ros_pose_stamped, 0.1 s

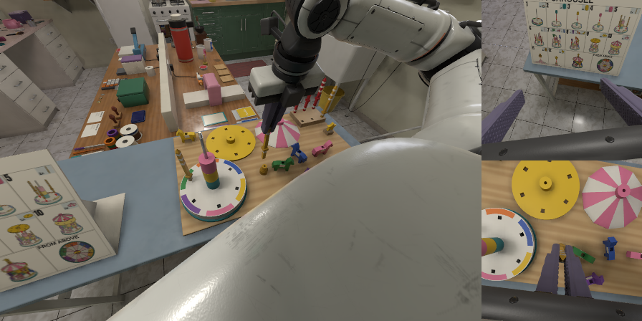R 355 -310 213, 23 -9 -97, -33 -94 1, 9. L 234 419 351, 65 0 -76, 0 -100 0, 128. Base. Head -37 52. Camera 130 -46 497, 49 -38 -78, -61 -80 0
right_pose: {position: {x: 0.3548, y: -0.3100, z: 0.2135}, orientation: {x: 0.978, y: -0.165, z: 0.124, w: 0.025}}
right_gripper: {position: 0.0090}
left_pose: {position: {x: 0.2336, y: 0.4195, z: 0.3509}, orientation: {x: -0.939, y: 0.001, z: -0.343, w: 0.000}}
left_gripper: {position: 0.1280}
base: {forward: 0.0000, left: 0.0000, turn_left: 0.000}
head: {pan: -0.651, tilt: 0.901}

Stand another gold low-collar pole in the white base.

right_pose: {position: {x: 0.3438, y: -0.2439, z: 0.2105}, orientation: {x: 0.979, y: -0.164, z: 0.119, w: 0.020}}
right_gripper: {position: 0.0000}
left_pose: {position: {x: 0.2338, y: 0.4196, z: 0.3510}, orientation: {x: -0.939, y: 0.001, z: -0.343, w: 0.000}}
head: {pan: -0.649, tilt: 0.901}
